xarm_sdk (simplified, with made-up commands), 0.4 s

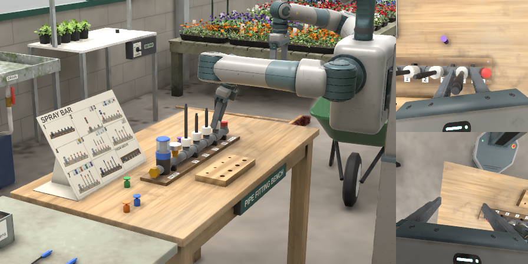R 473 -381 269, 0 0 -100, 0 100 0, 128. L 635 -102 94, 28 3 -96, 10 -100 0, 48. Base. Camera -354 2110 842, 41 -86 -31, -90 -44 0
right.set_servo_cartesian([472.8, -380.6, 269.4, 179.9, -0.1, 180.0])
right.set_gripper_position(850)
left.set_servo_cartesian([635.3, -102.2, 94.0, 179.9, -16.5, 5.7])
left.set_gripper_position(317)
base.move(0.0, 0.0, 0.0)

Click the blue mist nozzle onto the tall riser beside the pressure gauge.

right.set_servo_cartesian([473.1, -380.6, 269.1, 180.0, -0.1, 180.0])
left.set_servo_cartesian([635.5, -103.4, 93.9, 179.9, -16.9, 69.4])
base.move(-0.1, 0.1, 0.0)
